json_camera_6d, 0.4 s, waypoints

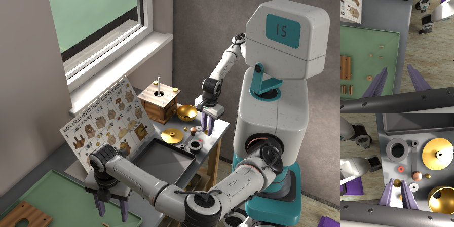R 170 80 1707, 0 76 65, -72 -46 52, 24. L -176 314 1152, 0 76 65, 96 18 -21, 64. Base. Camera 1215, 0 -76 -65
{"right": {"position": [0.170, 0.080, 1.707], "rotation": [-0.694, 0.470, -0.545, -0.720, -0.456, 0.524], "gripper": 0.024}, "left": {"position": [-0.176, 0.314, 1.152], "rotation": [0.271, -0.625, 0.732, 0.963, 0.176, -0.206], "gripper": 0.064}, "base": [0.000, 0.000, 0.000]}

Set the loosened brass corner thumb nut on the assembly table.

{"right": {"position": [0.173, 0.104, 1.725], "rotation": [-0.758, 0.423, -0.496, -0.652, -0.494, 0.576], "gripper": 0.038}, "left": {"position": [-0.176, 0.314, 1.153], "rotation": [0.271, -0.625, 0.732, 0.963, 0.176, -0.206], "gripper": 0.064}, "base": [0.000, 0.000, 0.000]}
